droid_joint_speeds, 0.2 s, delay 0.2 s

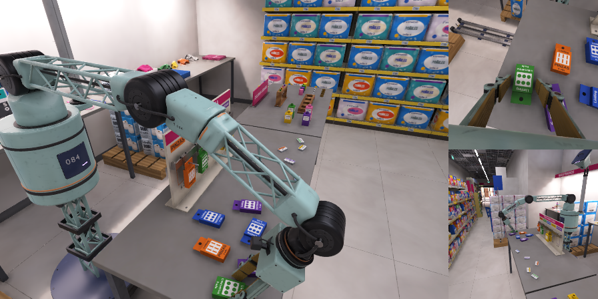R joints 7 85 37 -8 89 167, 919 -163 882, -53 -8 -85, -14 99 0, 74. Torso joints 340. Base. Camera 1067 -562 1574, -36 79 -50, 91 41 -1

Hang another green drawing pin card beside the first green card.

[0.00, 0.01, -0.01, 0.00, 0.02, 0.00, 0.70, 0.000, 0.000, 0.000, 0.00]
